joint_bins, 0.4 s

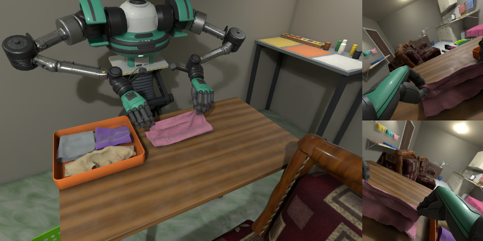R joints 78 67 -96 132 3 -51 101, 499 -128 76, 35 28 -89, 93 0 37, 0, tips 14 41 126, 22 49 125, 4 50 126, -13 47 122, -27 49 110. L joints 66 55 -83 129 4 -62 94, 498 73 72, 34 -27 -90, -94 0 -35, 0, tips 16 -44 122, 21 -57 125, 4 -57 125, -13 -53 122, -28 -55 109. Torso joints 198. Base. Camera 1140 -333 541, -73 38 -56, 46 89 1

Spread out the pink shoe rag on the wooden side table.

121 128 126 129 114 126 135 0 128 128 128 128 128 128 128 128 128 128 128 128 128 128 128 122 129 126 130 118 127 132 0 128 128 128 128 128 128 128 128 128 128 128 128 128 128 128 128 128 128 128
